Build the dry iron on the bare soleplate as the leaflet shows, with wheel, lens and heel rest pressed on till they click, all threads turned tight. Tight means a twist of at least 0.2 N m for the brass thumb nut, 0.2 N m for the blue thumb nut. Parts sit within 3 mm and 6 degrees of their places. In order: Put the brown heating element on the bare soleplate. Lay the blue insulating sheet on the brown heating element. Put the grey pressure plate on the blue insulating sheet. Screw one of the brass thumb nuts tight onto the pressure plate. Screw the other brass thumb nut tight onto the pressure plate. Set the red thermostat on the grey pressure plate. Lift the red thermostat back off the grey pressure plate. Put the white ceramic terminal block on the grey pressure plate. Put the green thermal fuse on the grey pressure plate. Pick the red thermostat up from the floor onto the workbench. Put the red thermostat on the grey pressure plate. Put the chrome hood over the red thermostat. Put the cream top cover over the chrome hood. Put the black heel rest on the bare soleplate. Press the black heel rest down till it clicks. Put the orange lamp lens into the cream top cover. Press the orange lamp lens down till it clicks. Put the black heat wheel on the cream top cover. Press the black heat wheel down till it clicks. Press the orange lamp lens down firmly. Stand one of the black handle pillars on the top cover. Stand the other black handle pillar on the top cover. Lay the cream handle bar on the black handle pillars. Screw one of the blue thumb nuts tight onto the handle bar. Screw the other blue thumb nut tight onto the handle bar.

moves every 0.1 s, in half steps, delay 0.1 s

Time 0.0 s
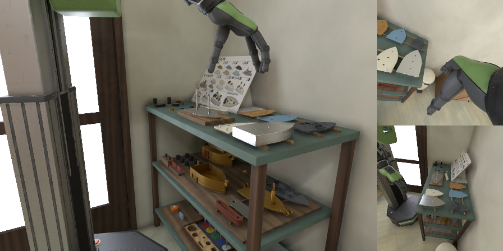C515 R529510397500600500599500514096t515488623i521606624m504606625r487607622e508395362

hold
R497500484499500496500
R493502458497502490500
R491502440496504489500
R490504436496504487500
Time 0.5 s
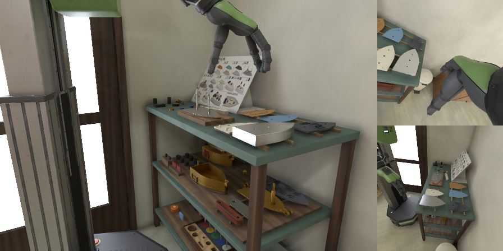C515 R528510390505600498599495512096t515488623i521606624m504606625r487607622e499402346

R491504444494504487500
R493504458494504489500
R496504468495504491500
R498504473496504493500
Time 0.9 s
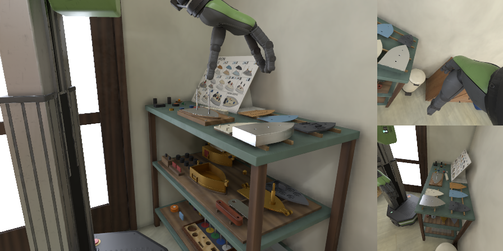C515 R527511379514599495599487510096t515488623i521606624m504606625r487607622e480417327

R498504482498504494500
R499502492499502498500
R500500500
hold
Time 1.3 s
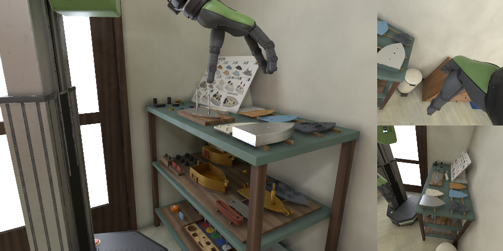C515 R527512377516599493598485508096t515488623i521606624m504606625r487607622e474421324

hold
hold
hold
B500500503
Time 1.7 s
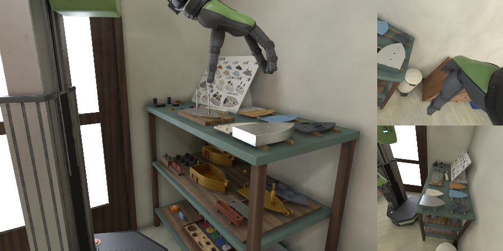C515 R527512377516599493599485508096t515488623i521606624m504606625r487607622e474421324

B500500508
B500500515
B500500521
B501500527
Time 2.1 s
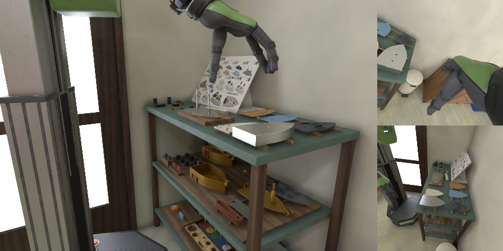C515 R529512381516599494598485512096t515488623i521606624m504606625r487607622e479421326

R501498502 B501500532
B501500537
R501500502 B501500542
B501500547
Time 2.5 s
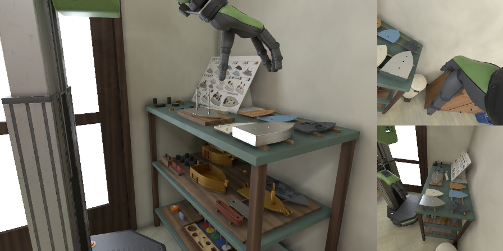C515 R536511394517599496596485522096t515488623i521606624m504606625r487607622e492421334

B501500552
B501500557
R501500502500498500500 B501500561
B501500565
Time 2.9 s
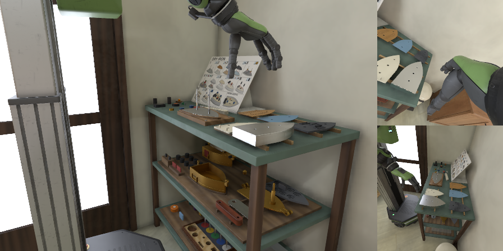C515 R543512414517599499591485539096t515488623i521606624m504606625r487607622e509421347

B501500568
B501500572
B501500575
B501500578
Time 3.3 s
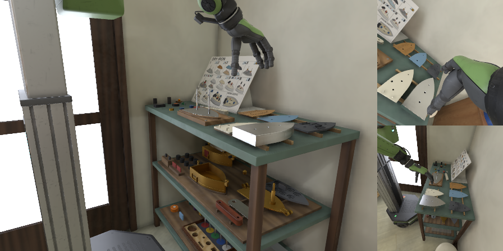C515 R546512441517599502580485557096t515488623i521606624m504606625r487607622e527421368

B502500580
B502500583
B502500584
B501500585
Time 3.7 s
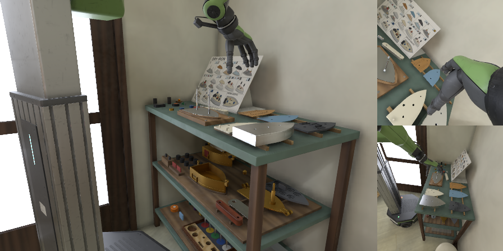C515 R543512472516599506564485575096t515488623i521606624m504606625r487607622e543421397

R498498501 B501500587
R498498501 B501500588
B502500587
B502500587
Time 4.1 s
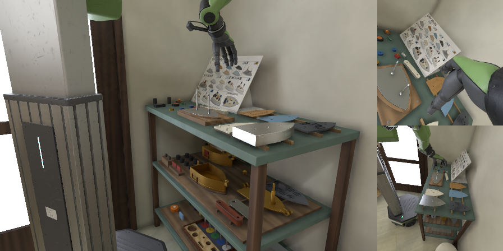C515 R532511503514599510543485589096t515488623i521606624m504606625r487607622e551421431

B502500587
B502500586
B502500584
B501500582
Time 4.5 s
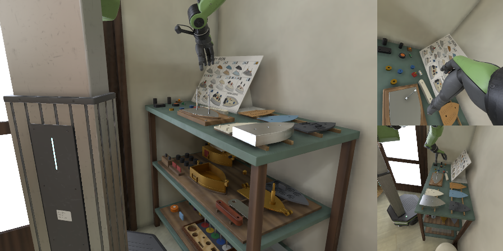C515 R516511527511599513522485596096t515488623i521606624m504606625r487607622e551421457

B501500580
B501500577
B502500574
B502500571
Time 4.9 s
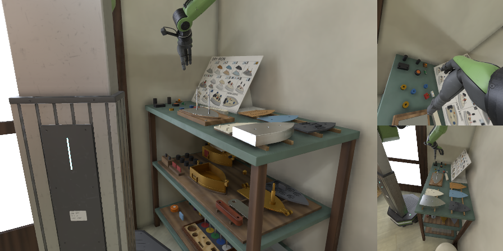C515 R491511550507599515496485599096t515488623i521606624m504606625r487607622e541421495

B501500568
B501500564
B501500560
B501500555
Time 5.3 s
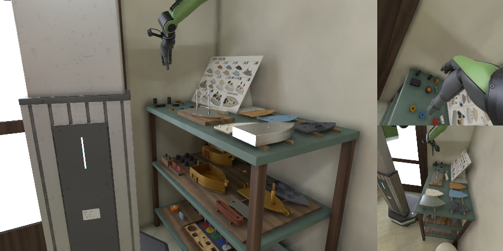C515 R469511562504599517477485596096t515488623i521606624m504606625r487607622e529421517

R500500500 B501500550
B501500545
B501500541
B501500536
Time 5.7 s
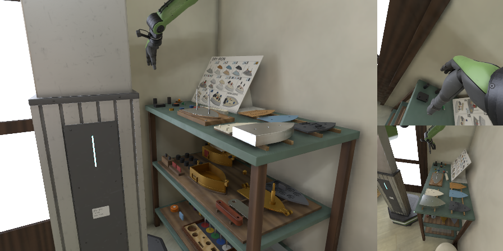C515 R452511567502599517463485592096t515488623i521606624m504606625r487607622e518421532

R502500499 B501500530
B500500524
B500500518
R501498497500502500500 B500500513
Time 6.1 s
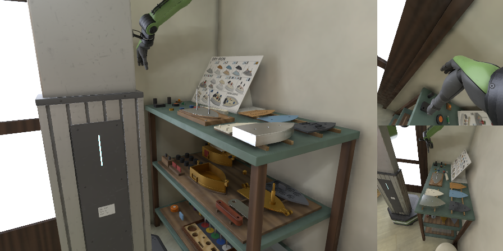C515 R443512570501599517457485589096t515488623i521606624m504606625r487607622e512421539

B500500507
B498500502
B489500497
B475500492
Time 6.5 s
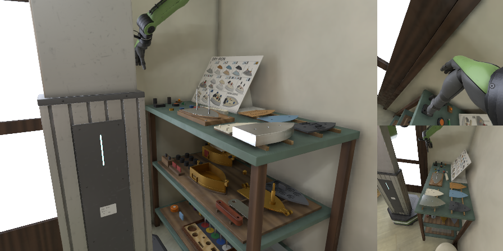C515 R442512569501599517456485589096t515488623i521606624m504606625r487607622e511421539

B462501488
R505496490 B451501485
B443501485
B438501485
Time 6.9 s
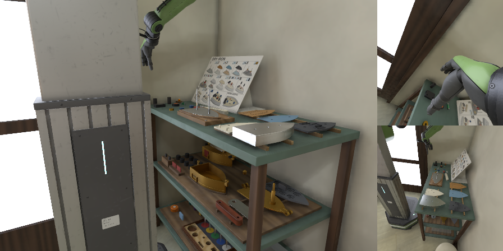C515 R456512550501599517460485590096t515488623i521606624m504606625r487607622e524421518

B438501484
B440501484
B446501485
B454501488
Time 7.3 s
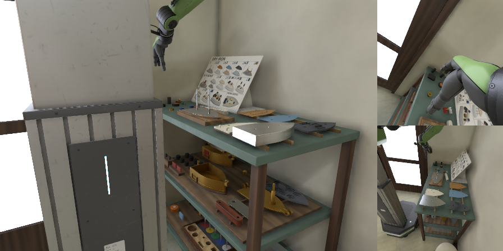C515 R474511525502599517464485592096t515488623i521606624m504606625r487607622e539421490

B465501492
B478500496
hold
hold
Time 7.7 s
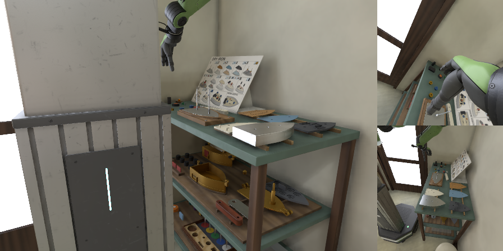C515 R480511515502598517466484593096t515488623i521606624m504606625r487607622e545421479

hold
hold
hold
hold
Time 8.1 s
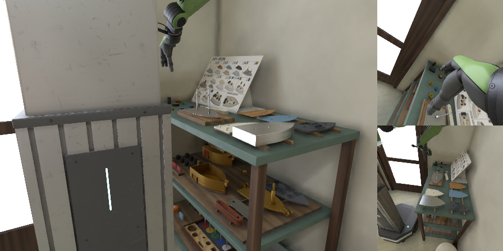C515 R479512516502599517466485593096t515488623i521606624m504606625r487607622e545421480

hold
hold
hold
R500508500e500508500
